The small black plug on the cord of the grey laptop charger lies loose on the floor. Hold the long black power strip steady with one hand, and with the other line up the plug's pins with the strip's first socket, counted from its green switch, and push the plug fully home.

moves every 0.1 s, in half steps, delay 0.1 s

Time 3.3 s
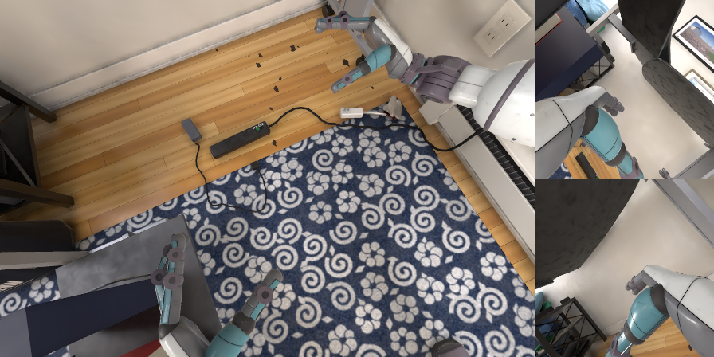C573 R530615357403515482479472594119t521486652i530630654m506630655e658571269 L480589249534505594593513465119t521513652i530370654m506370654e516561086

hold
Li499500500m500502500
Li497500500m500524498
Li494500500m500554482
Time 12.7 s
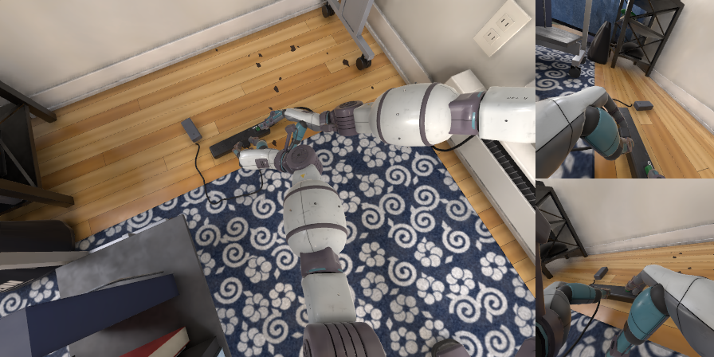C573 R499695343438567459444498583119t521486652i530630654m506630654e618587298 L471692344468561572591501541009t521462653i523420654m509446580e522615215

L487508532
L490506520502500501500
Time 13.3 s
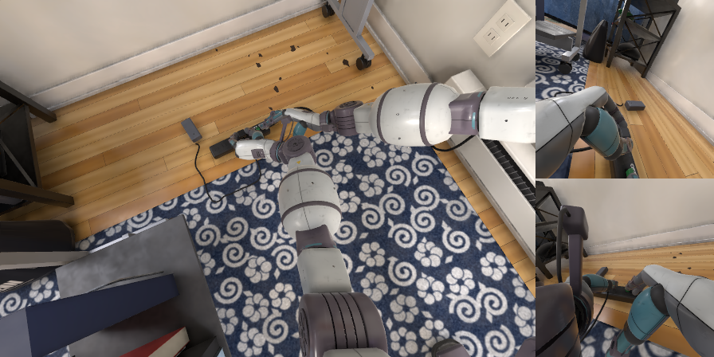C573 R499695343438567459444498583119t521486652i530630654m506630654e618587298 L469693350467559573591501540009t521462653i523420654m509445579e521612222

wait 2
Rm496497501 L500502500
L500504500
hold
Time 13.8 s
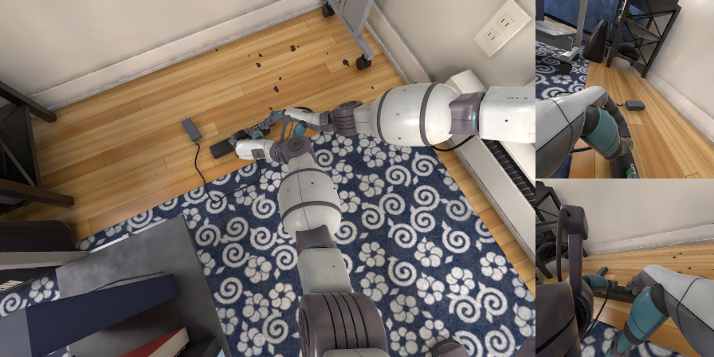C573 R499695343438567460444498583119t521486652i530630654m506630655e618587298 L469693350467559573591501540009t521462653i523420654m509445579e521612222

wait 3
Rm497497501
L499504502498500499500
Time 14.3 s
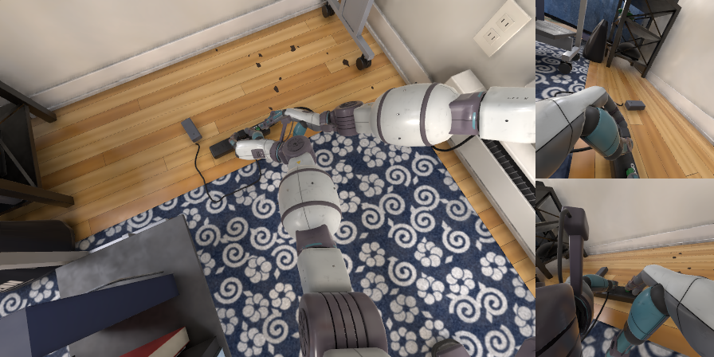C573 R499695343438567460444498583119t521486652i530630654m506630655e618587298 L469693350467559573591501540009t521462653i523420654m509445579e521612222

L501506503498500496500
L501508503
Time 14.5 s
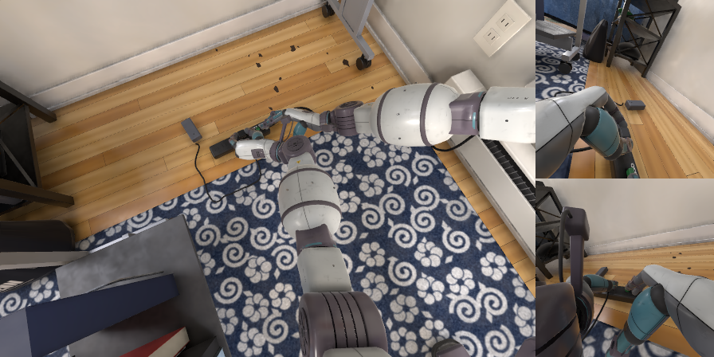C573 R499695343438567460444498583119t521486652i530630654m506630655e618587298 L469694351467560573592501540009t521462653i523420654m509445579e521612222

L499510502
Rm496498500 L499510502e492494509
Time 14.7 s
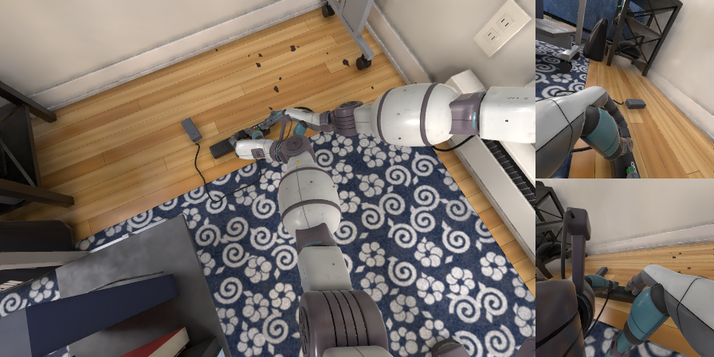C573 R499695343438567460444498583119t521486652i530630654m506630655e618587298 L469695351468560573591500540009t521462653i523420654m509445579e521611223

L500508500e489494507
L499512497498500499500e488496504
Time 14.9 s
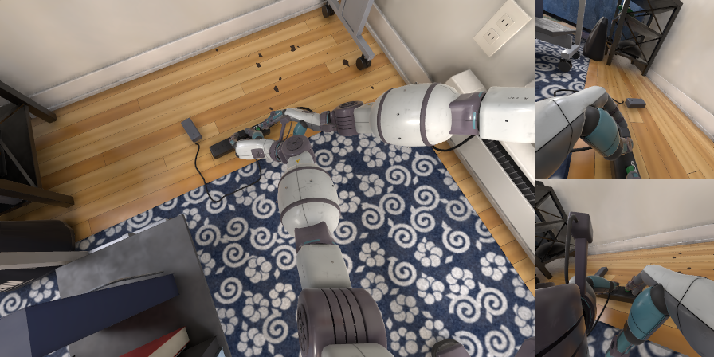C573 R499696343438567460444498583119t521486652i530630654m506630654e618587298 L469695351468560573591500540009t521462653i523420654m509445579e520611224

L502514494e491500504
L502514494498500499500e492498502
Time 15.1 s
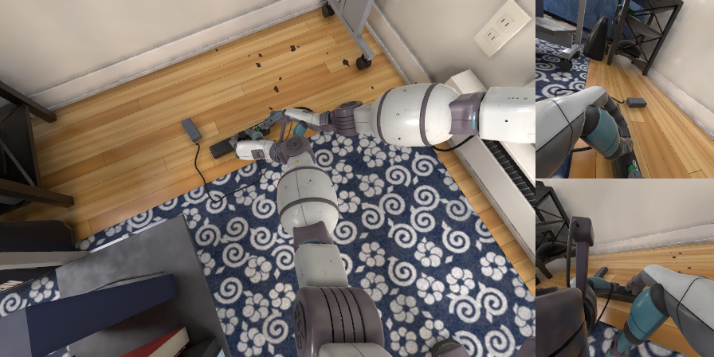C573 R499696343438567460444498583119t521486652i530630654m506630654e618587298 L469696351468561573591500540009t522462653i523420654m509445579e519610224

L502516489497500498500
L503520488
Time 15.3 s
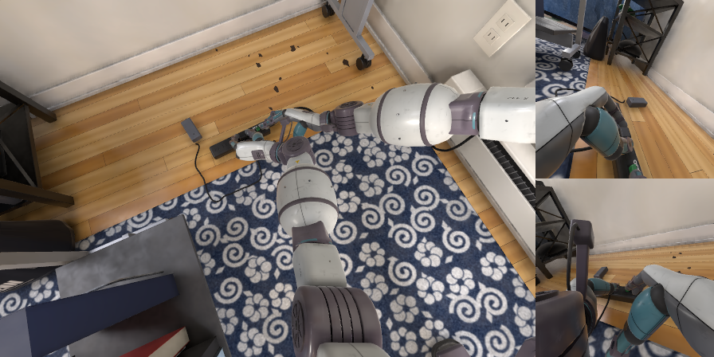C573 R499695343438567459444498583119t521486652i530630654m506630654e618587298 L469697350468561573591500540009t523462653i524420654m509445579e518610224

L503524483496500500500
L502526485
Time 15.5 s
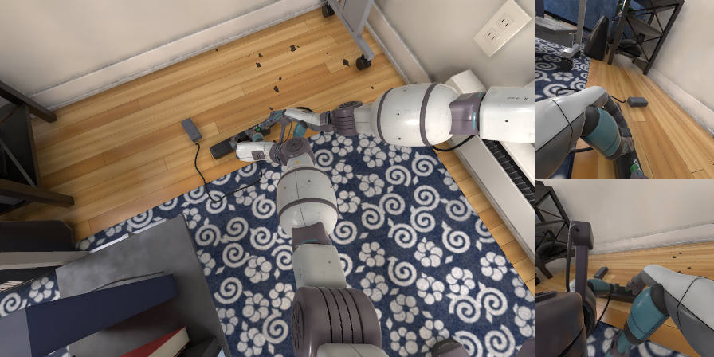C573 R499695343438567459444498583119t521486652i530630654m506630654e618587298 L469697350468561572591500540009t525463653i524421654m509445579e518610224

L504526486497500498500
L503526488
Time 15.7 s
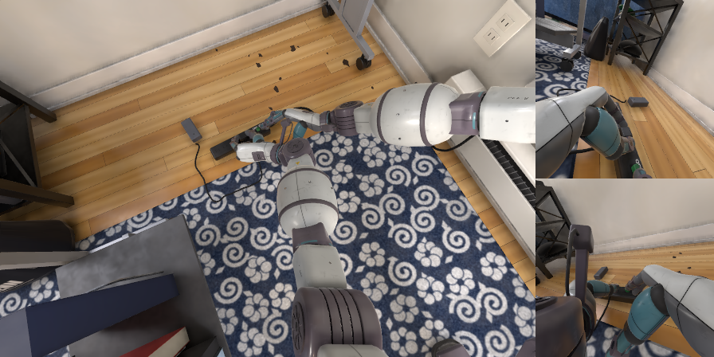C573 R499695343438567459444499583119t521486652i530630654m506629654e618587298 L469697349468561572592501540009t526463653i524421654m509445579e519610224

hold
Rm497499501 L500518493
L500510500498500499500
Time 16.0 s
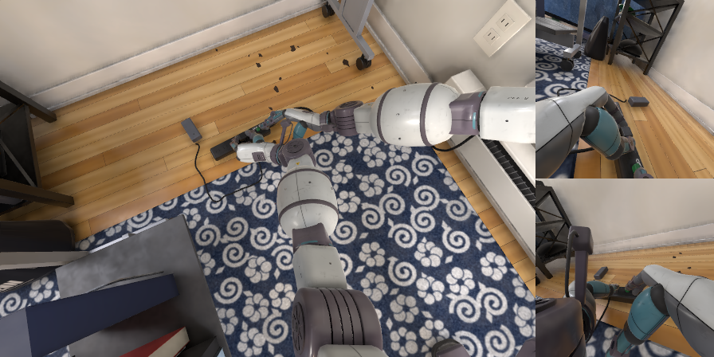C573 R499695343438567459444499583119t521486652i530630654m505629654e618586298 L469698349468561572592500540010t527463653i524421654m509445579e519610224

Rm497500501 L497502505500500500500
L496496510
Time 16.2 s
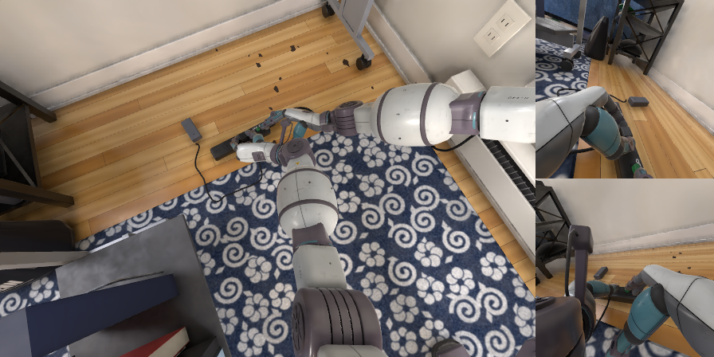C573 R499695343438567459444499583119t521486652i530630654m506629655e618586298 L469697349468561572592500540010t525463653i524421654m509445579e519610224

L496492510
L497490508
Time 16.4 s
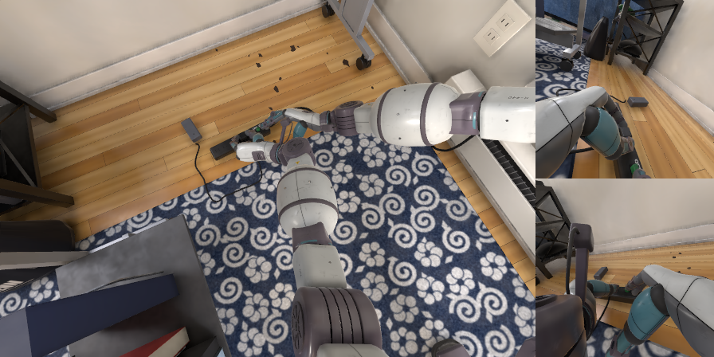C573 R499695343438567460444498583119t521486652i530630654m506629655e619587298 L469697350468561572591500540010t524463653i523421654m509445579e518610225

Rm496500500 L498488503
Rm496501500 L499492502502500501500
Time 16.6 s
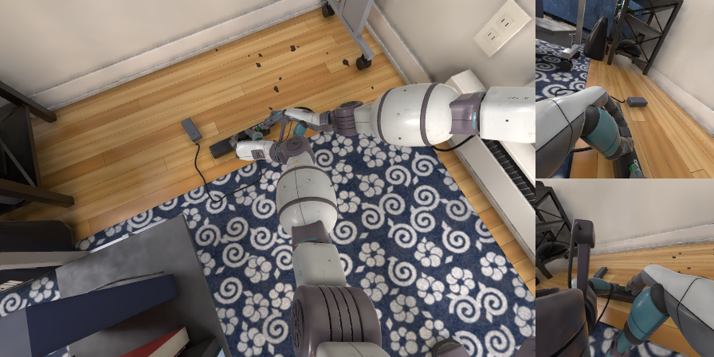C573 R499695343438567460444498583119t521486652i530630654m506630655e619587298 L469696351468562572591500540010t523463653i523421654m509445579e518610224

Lt503475492m500499499
Rm495500500
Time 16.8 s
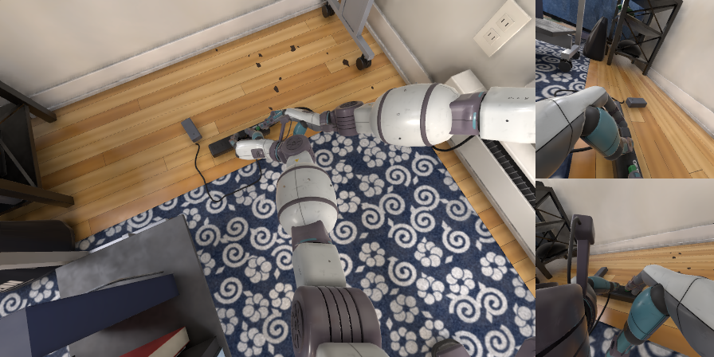C573 R499695343438567460444498583119t521486652i530630654m506630655e619587298 L469696351468561572591500541010t523463653i523421654m509445579e518610225

hold
L500500500t502487497i502512497
Rm495500500 L499504497t500499500i500501500m500501501
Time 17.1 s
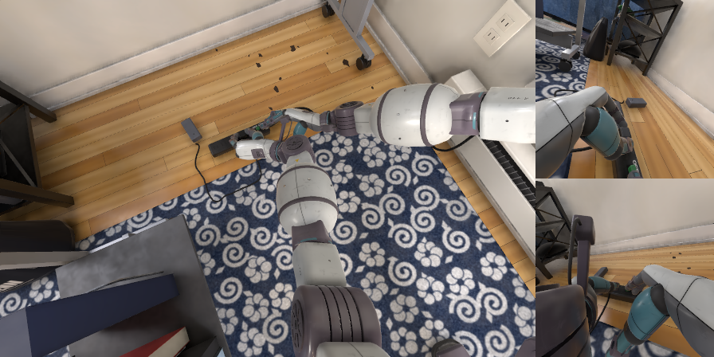C573 R499695343438567460444498583119t521486652i530630654m506630654e619587298 L469696351468561572591500541010t523463653i523421654m509444578e518610225

R501506498 L501506498t500501500i500499500
R500502500498500499500
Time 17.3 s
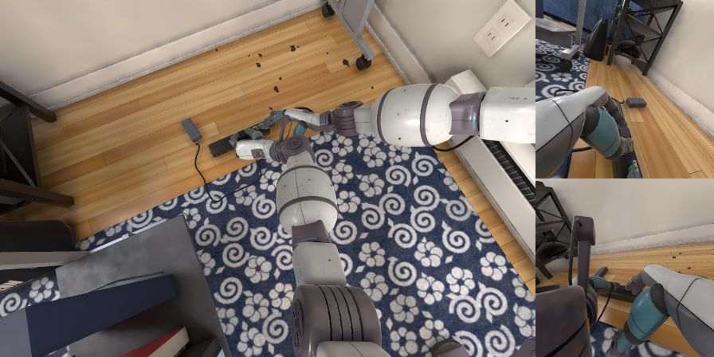C573 R499696343438567460444498583119t521486652i530630654m506631654e618587298 L469696351468561572591500541012t522464654i523419655m509445579e518610225

R502500501500500500500 Lt500501500i500500499
Li500500499
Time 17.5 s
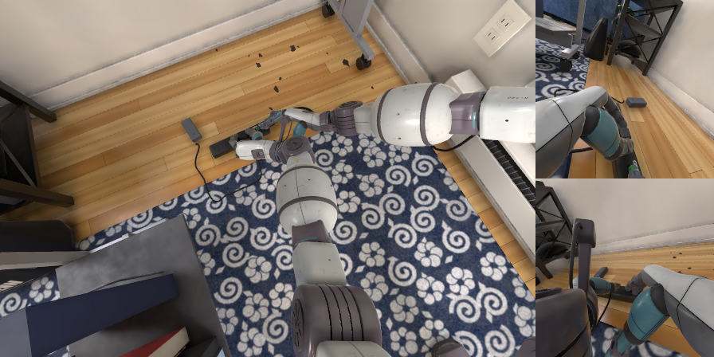C573 R499695343438567460444497583119t521486652i530630654m504631654e619587298 L469696351468561573591500540013t522465653i523418655m509445579e518610225

R502496501497498498500 L499494497t500505500i499496500
R499484502494494498500m499499500 L502478494t500508499i499493500m500501506
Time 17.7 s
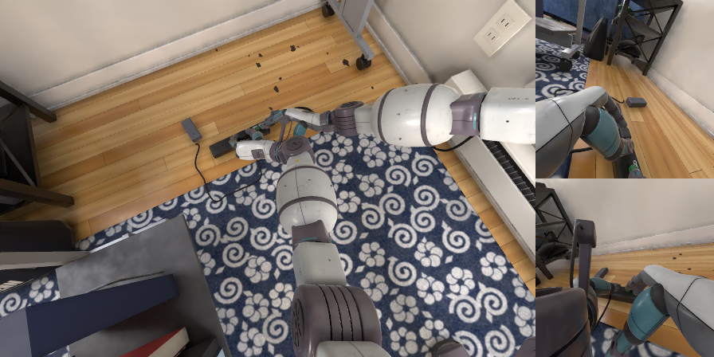C573 R499695343438567460444497583119t521486652i530630654m503631654e619586298 L469696351468561573591500540014t522465654i523418654m509445579e518610224

R501466503492486497500 L504462479t500506500m500500507
R504450505490480496500m503500500 L507452455i500497500m500500507
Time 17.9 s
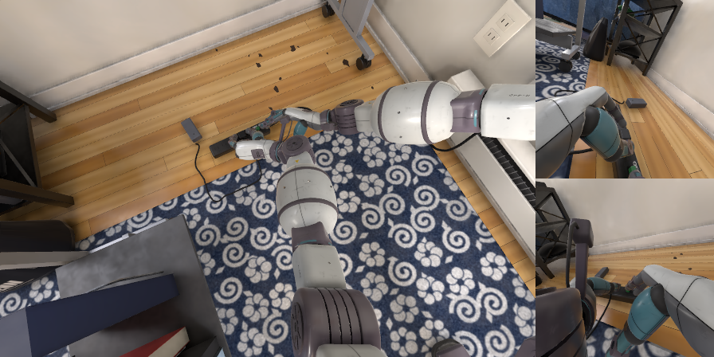C573 R499693343439566456441499581119t521486652i530630654m502630654e618583301 L469693350468561572591500540021t522471653i522413654m509446582e518613219

R509444508489476495500m503500500 L510446435t499500500i500500501m500500508
R512446507489474495500m503500500 L511444426e492534389
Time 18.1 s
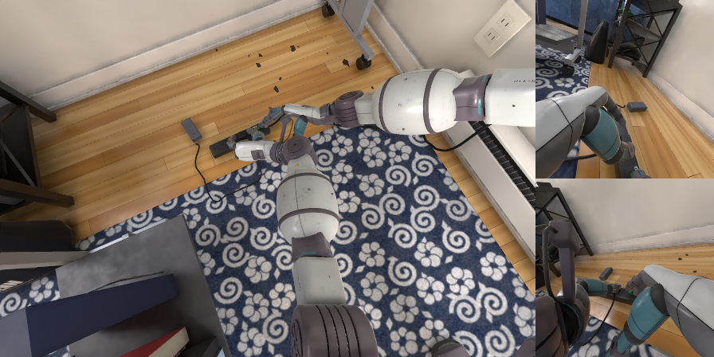C573 R500688343443566450436503576119t521486652i530630654m504630654e617576307 L470688344468561572591500541023t522472653i522411654m509446587e518617208

R514448509489474495500 L509446425i500501500e490526396
R515452510490474494500 L508452427m500500502
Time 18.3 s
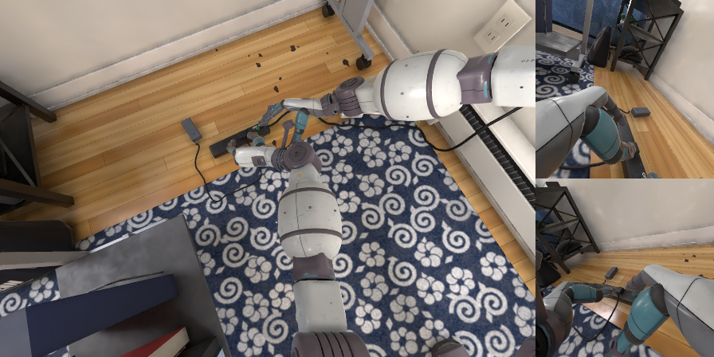C573 R501682344449564443429506570119t521486652i530630654m505630654e616570311 L471682337468561572591500540022t521472653i522412655m509446591e517620197

R515456510491476492500 L507462440
R516462508491478492500 L505474458
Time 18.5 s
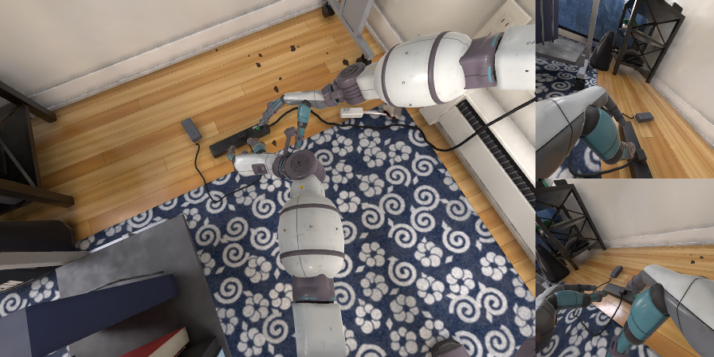C573 R503677344456563436423510563119t521486652i530630654m506630654e613565313 L472677329468561572591500540022t521471653i522412655m509446592e517621189

R513472506494482494500 L501486477
R508482503495486497500 L502496489
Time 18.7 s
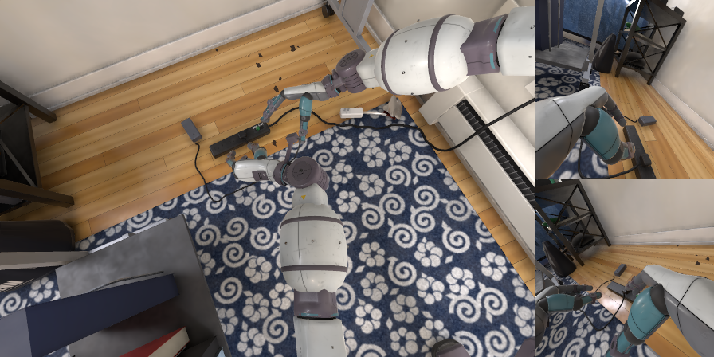C573 R505674345462562432419514558119t521486652i530630654m506630654e611562315 L472674326468561572591500540022t521471653i522412655m509446592e517622186

R506490502
hold
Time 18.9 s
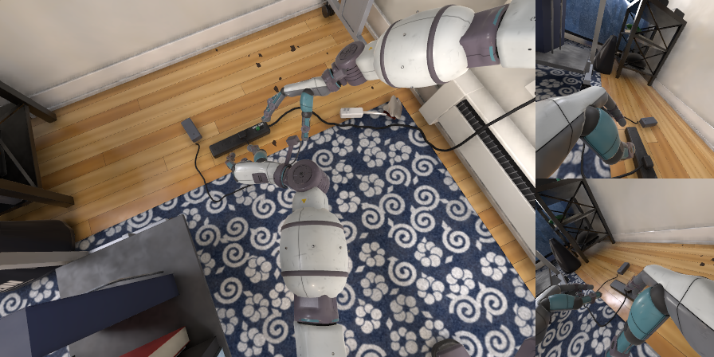C573 R506672345466562429417516554119t521486652i530630654m506630654e610562315 L472674325468561572591500541022t521471653i522412655m509446593e517622185

hold
L500500500
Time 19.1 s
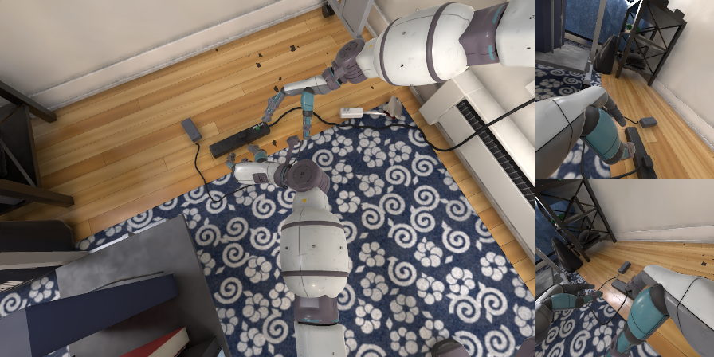C573 R506672345466562429417516554119t521486652i530630654m506630654e610562315 L472674325467561572591500541022t521471653i522412655m509446593e517622185

hold
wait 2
L500498500
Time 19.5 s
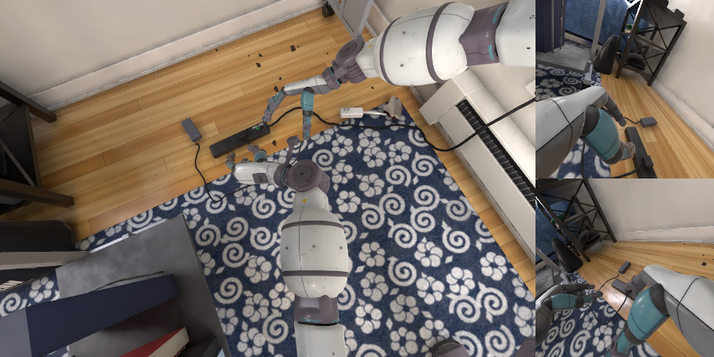C573 R506672345466562429417516554119t521486652i530630654m506630654e610562315 L472674325467561572591500541022t521471653i522412655m509446593e517622185

hold
hold
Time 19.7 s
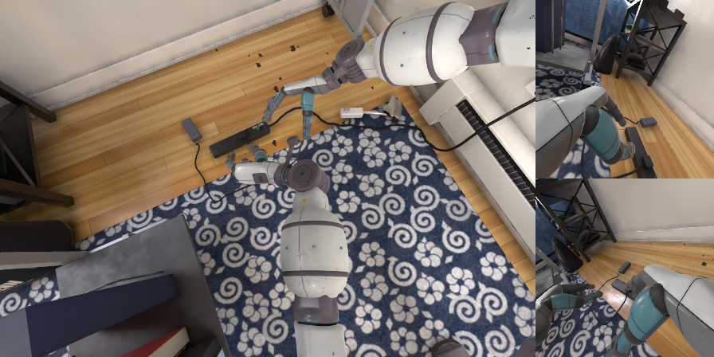C573 R506672345466562429417516554119t521486652i530630654m506630654e610562315 L472674325467561572591501541022t521471653i522412655m509446593e517622185

hold
hold
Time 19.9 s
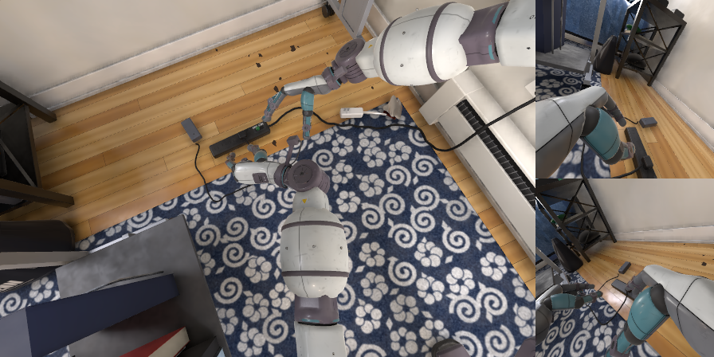C573 R506672345466562429417516554119t521486652i530630654m506630654e610562315 L472674325467561572591501541022t521471653i522412655m509446593e517622185

hold
hold
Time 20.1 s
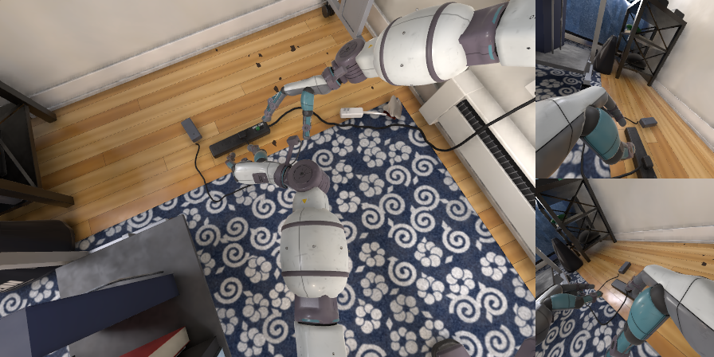C573 R506672345466562429417516554119t521486652i530630654m506630654e610562315 L472674325467561572591501541022t521471653i522412655m509446593e517622185

hold
hold
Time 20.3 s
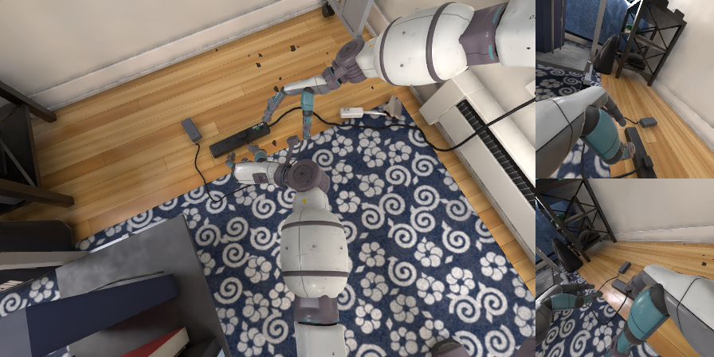C573 R506672345466562429417516554119t521486652i530630654m506630654e610562315 L472674325467561572591501541022t521471653i522412655m509446593e517622185

hold
hold
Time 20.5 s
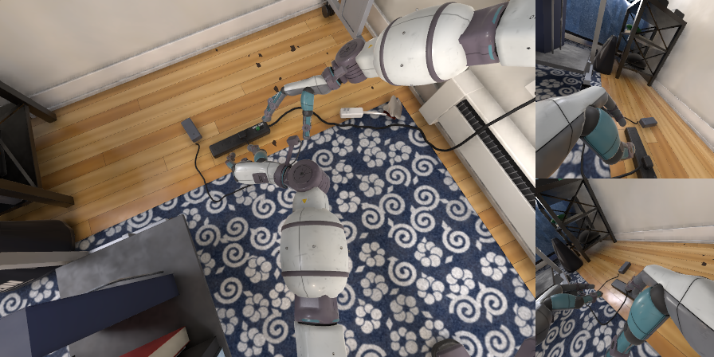C573 R506672345466562429417516554119t521486652i530630654m506630654e610562315 L472674325467561572591501541022t521471653i522412655m509446593e517622185

done
